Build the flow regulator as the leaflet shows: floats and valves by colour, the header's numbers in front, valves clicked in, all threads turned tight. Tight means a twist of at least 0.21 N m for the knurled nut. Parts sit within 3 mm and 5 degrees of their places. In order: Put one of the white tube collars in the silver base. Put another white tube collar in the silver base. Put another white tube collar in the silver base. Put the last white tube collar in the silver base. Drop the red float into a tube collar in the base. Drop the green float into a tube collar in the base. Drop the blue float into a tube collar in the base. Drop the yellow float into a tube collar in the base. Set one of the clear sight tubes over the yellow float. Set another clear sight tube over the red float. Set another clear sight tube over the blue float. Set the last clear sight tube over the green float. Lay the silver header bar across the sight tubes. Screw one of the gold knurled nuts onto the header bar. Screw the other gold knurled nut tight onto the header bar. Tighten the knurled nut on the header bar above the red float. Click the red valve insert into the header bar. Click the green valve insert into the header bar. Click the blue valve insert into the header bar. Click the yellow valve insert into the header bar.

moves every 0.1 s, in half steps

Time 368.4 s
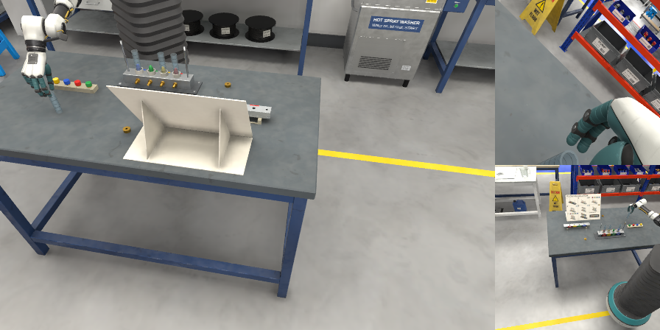C545 R312680521500600501501501400028t515525624i524568625m507568625r490540566l479539559e314625626

R502512505
R500508504
hold
hold
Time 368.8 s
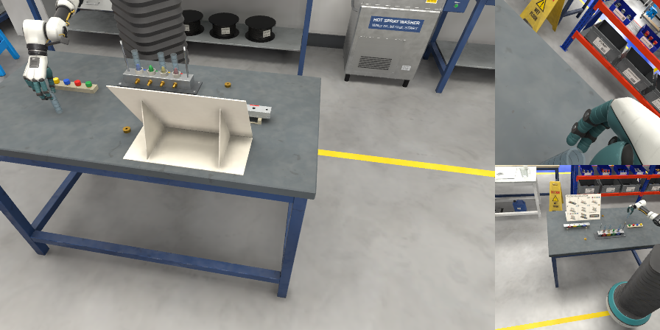C545 R312682521500600500501500400028t515525624i524568625m507568625r490540566l479539559e315625625

hold
Rt500506500i500495500m500495500
hold
Ri500494500m500495500
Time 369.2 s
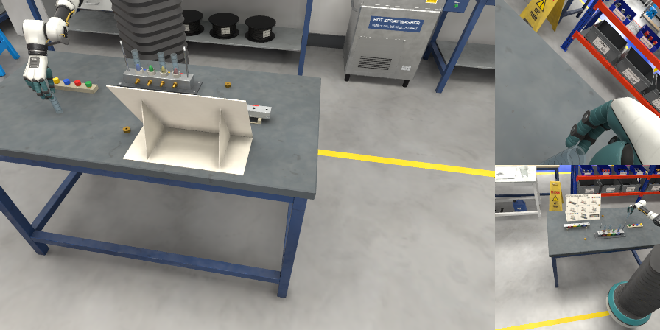C545 R312682521500600500501500400021t515529625i524564626m507565625r490540566l479539559e315625625

Rt500500499i500494500m499500500
Rt501506498i499497499m499498499
Rt501512497i499496498m500496498r500500497l500500498
Rt501513497
